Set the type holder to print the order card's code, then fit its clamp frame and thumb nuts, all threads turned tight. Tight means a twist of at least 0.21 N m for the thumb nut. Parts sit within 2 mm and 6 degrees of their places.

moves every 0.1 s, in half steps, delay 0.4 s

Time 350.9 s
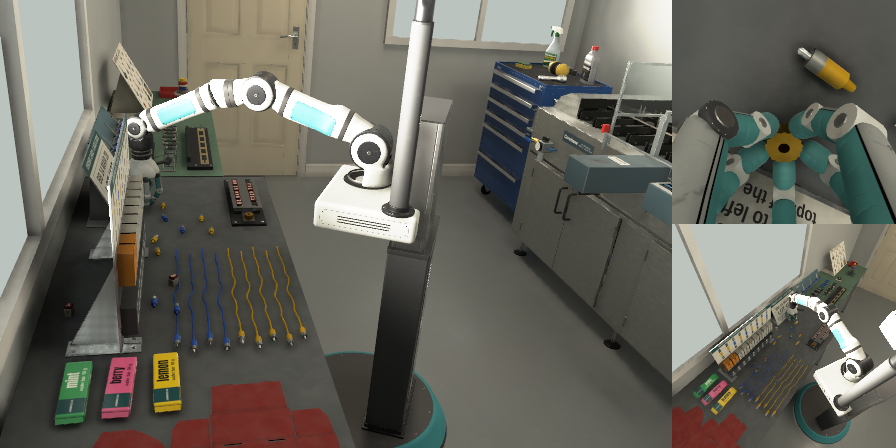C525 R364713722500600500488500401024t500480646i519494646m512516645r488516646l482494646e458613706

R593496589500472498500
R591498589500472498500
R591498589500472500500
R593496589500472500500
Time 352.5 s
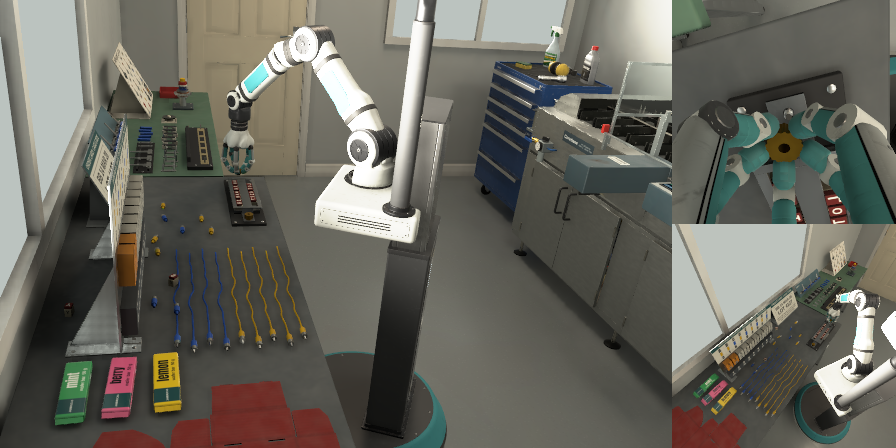C525 R431705787500600500556500417023t500480646i519494646m512516645r489516646l482494645e492581734

R502498500
hold
R502502498
R500506498
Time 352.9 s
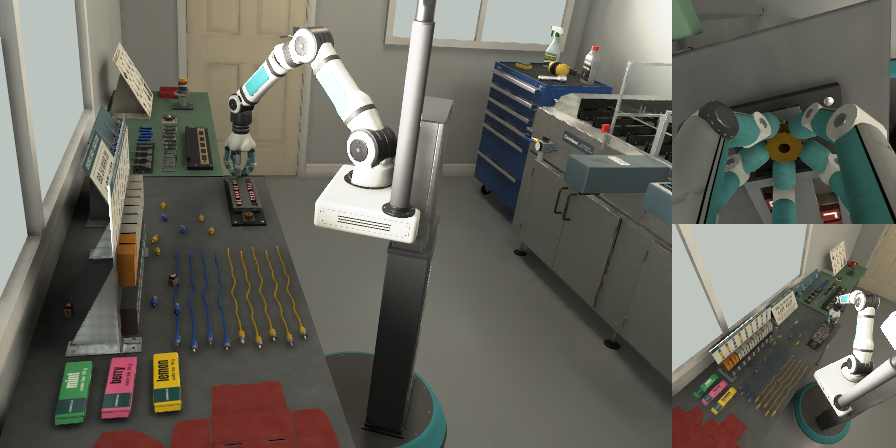C525 R432708789500600499557500418023t500480646i519494646m512516645r489516646l482494645e492582735

R500510498
R500512498
R502508498
R502506500
R502506500500524500500
R502506500502566500500
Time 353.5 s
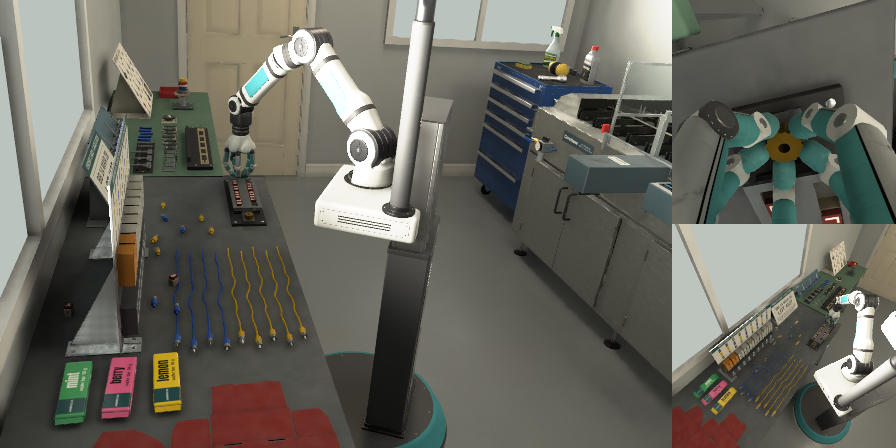C525 R432710789500600499557500418023t500480646i519494646m512516645r489516646l482494645e491583736

R502504500502596500500i491504495m494494496r505493496l507502497
R502504498500606500500
R502504498500608500500
R502504500500608500500
